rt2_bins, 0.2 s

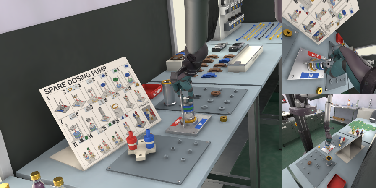R 487 3 914, -11 -29 -95, 93 -36 0, 13, tips 16 27 124, 16 66 125, 7 44 64, -9 41 57, -22 41 52. Base. Camera -13 1119 1369, 50 -80 -32, -86 -49 -13

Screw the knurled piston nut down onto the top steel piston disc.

0 129 127 128 133 125 185 208 128 125 128 128 129 128 128 128 128 128 128 128 128 128 128 128 128 128
